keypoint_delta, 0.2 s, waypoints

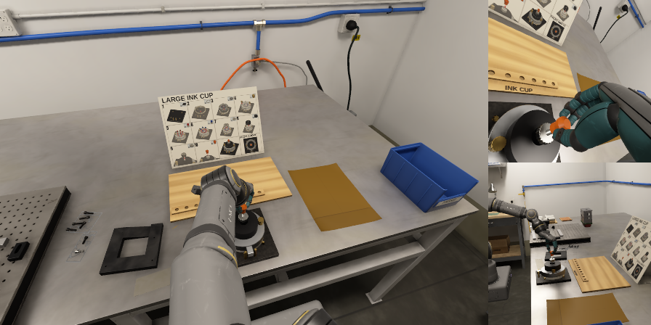R -3 510 408, 0 100 0, 50 0 87, 14, tips 14 27 104, 20 54 105, 5 53 106. Base. Camera 661, 0 65 76, 100 0 0

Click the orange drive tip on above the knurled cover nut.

R502504498507500514492500489t500518493i498491497m500491496 B501500500
